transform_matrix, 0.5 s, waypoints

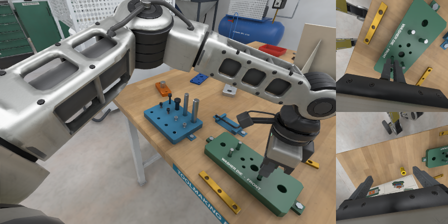R 280 -300 216, 1 -1 -100, 39 92 0, 110. L 419 -57 73, 0 0 -100, 100 -7 0, 9. Base. Head 29 39. Camera 115 41 426, 68 38 -63, 48 -87 0
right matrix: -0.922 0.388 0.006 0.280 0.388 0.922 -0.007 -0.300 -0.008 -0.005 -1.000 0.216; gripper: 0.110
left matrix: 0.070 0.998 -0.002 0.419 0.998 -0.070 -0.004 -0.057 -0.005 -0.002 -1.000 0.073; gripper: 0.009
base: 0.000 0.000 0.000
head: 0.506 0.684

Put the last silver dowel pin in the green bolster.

right matrix: -0.922 0.388 0.006 0.280 0.388 0.922 -0.007 -0.300 -0.008 -0.004 -1.000 0.216
left matrix: 0.070 0.998 -0.003 0.420 0.998 -0.070 -0.004 -0.058 -0.004 -0.002 -1.000 0.064; gripper: 0.000
